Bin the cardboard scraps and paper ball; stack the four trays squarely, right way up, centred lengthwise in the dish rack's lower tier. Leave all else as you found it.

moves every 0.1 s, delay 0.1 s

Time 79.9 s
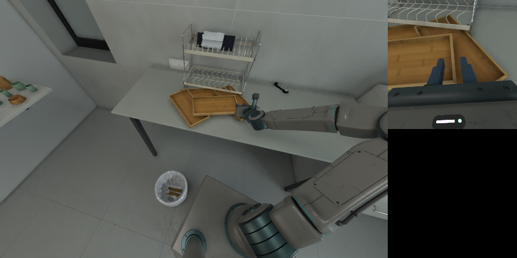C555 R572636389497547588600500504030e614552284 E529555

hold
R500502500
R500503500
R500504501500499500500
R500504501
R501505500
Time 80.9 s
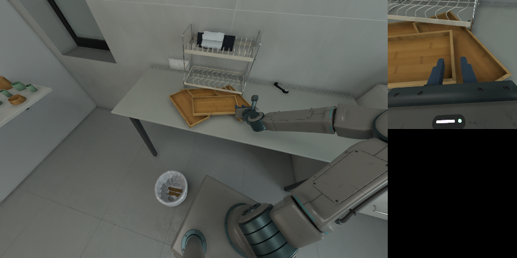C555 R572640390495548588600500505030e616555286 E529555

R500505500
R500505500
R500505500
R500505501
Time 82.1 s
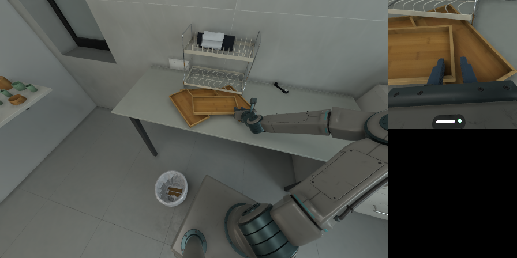C555 R572644390495548588600500505030e618559288 E529555

hold
hold
hold
R500500500500500500470
hold
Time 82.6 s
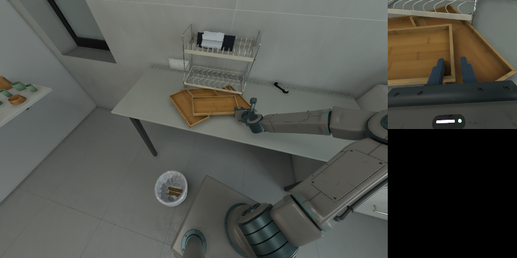C555 R572644390495548588600500505021e618558288 E529555

hold
hold
R500495500499500500500
R500485500496500501500
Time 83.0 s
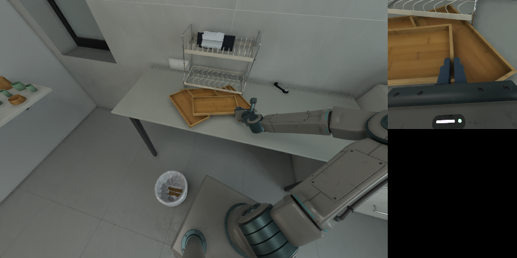C555 R572643390495548588600500506006e617558287 E529555

R498476501494502501500
R494472504494506502500
R489475507496511502500
R486480509498516501500
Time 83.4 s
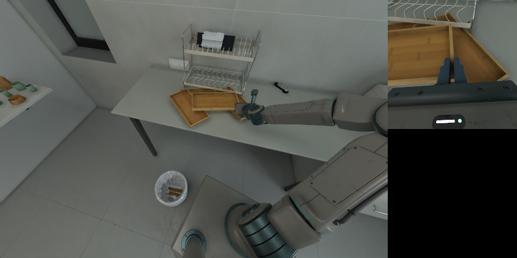C555 R570633392501555584600502497006e603543286 E529555

R486485508500517501500
R488489506500514501500
R494492504500509500500
hold
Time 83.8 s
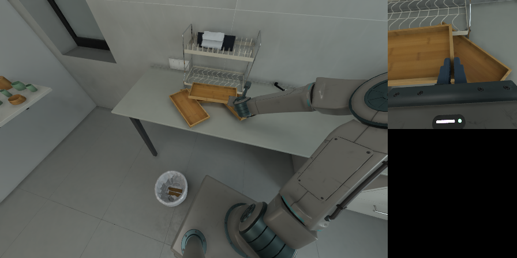C555 R565628394519555581597501476006e590538291 E529555

R499499500501501501500
hold
hold
R500500513
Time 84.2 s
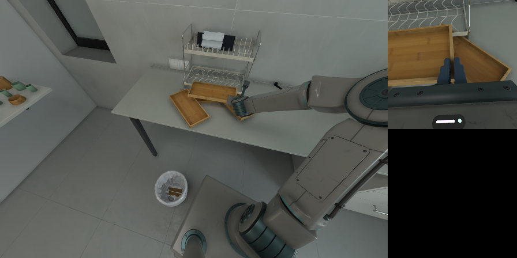C555 R565628394519555581597502476006e590538291 E529555

R501500527500501501500
R501501539500502501500
R501501544501502501500
R504502546501502501500
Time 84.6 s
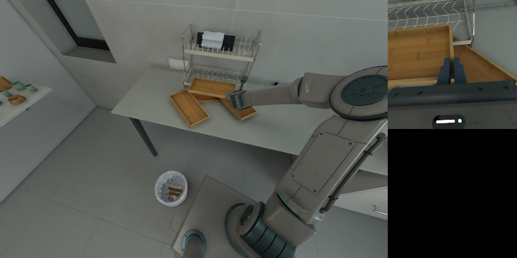C555 R566629411521556580596502473006e588544300 E529555

R508502546
R510502545
R512503545501500501500
R513503545
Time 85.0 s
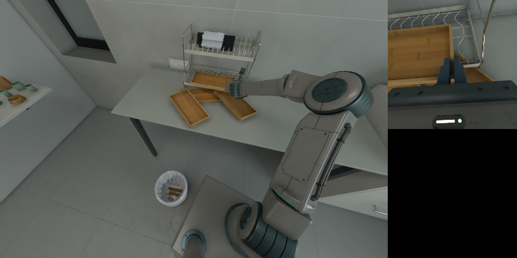C555 R570631430522556580596502472006e586554311 E529555

R513503543
R511504536
R508506528
R505508516
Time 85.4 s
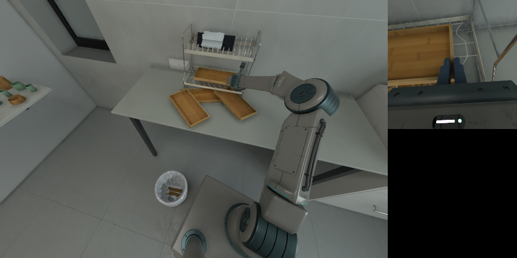C555 R574633444522556580596502472006e584564319 E529555

R502510506
hold
R500502500
hold
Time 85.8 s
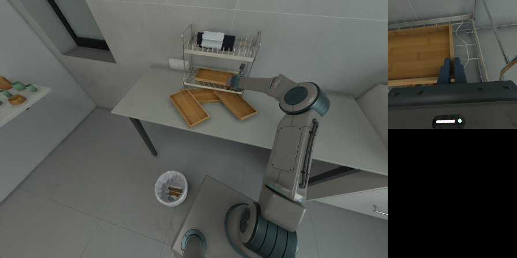C555 R574636445522556580596502473006e584567321 E529555

hold
R500500500
R500502499
R500504500
R501505500
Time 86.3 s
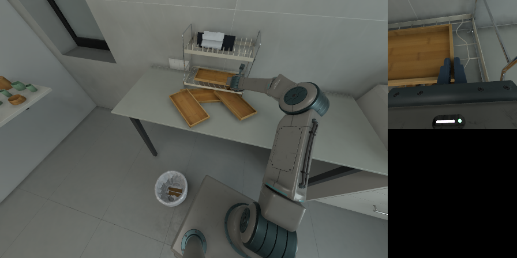C555 R574637445522556580596502473006e584567321 E529555

R500505500
R500505500
R500499500
hold
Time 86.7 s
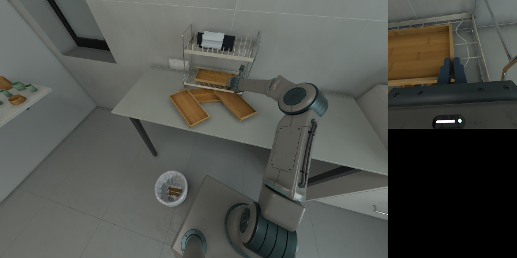C555 R574637445522555580596502473006e584568321 E529555

hold
hold
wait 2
R500500500500500500524
hold
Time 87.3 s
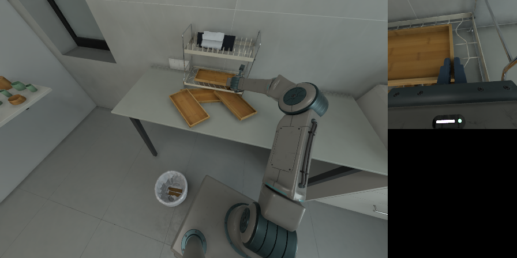C555 R574637445522556580596502473021e584568321 E529555

hold
R500500499
hold
hold
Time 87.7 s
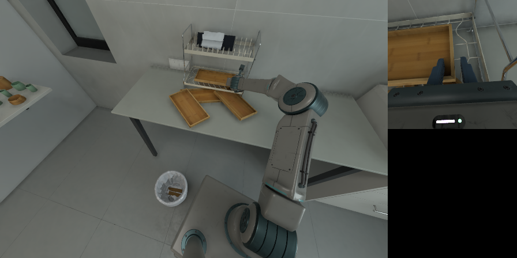C555 R574637445522556580596502473030e584567321 E529555

hold
R498491493
R496482485
R493478475
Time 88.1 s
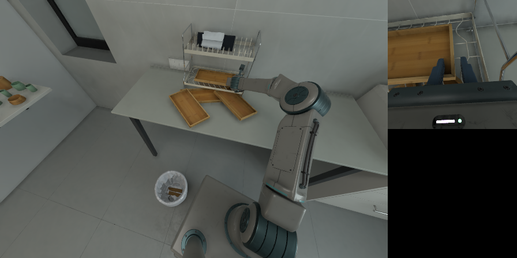C555 R574634442522555580596502473030e585564319 E529555

R491482467
R488484457
R484484449500501500500
R478488446500503500500
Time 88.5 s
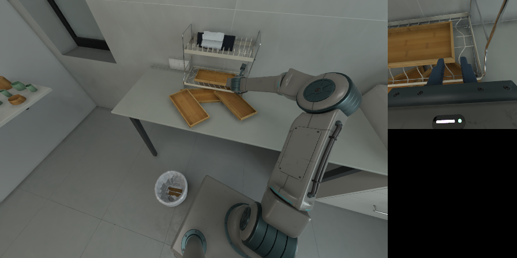C555 R567626422522555580596502472030e585550308 E529555

R472492448500506500500
R464497453500510500500
R457501458501513500500
R453505462501515501500
